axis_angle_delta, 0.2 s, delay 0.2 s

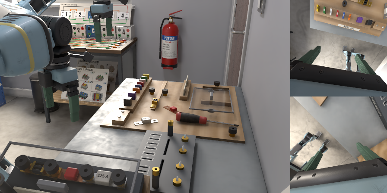R 456 -72 933, -1 0 -100, 86 -50 -1, 110. L 418 369 1046, 0 0 -100, 0 -100 0, 110. Base. Camera 820 -680 1255, -20 90 -39, 98 22 0

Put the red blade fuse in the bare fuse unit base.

right position: 0.0 0.0 0.0; rotation: -0.12 0.24 0.96 0.1
left position: 0.0 0.0 0.0
base: 0.4 0.5 0.8
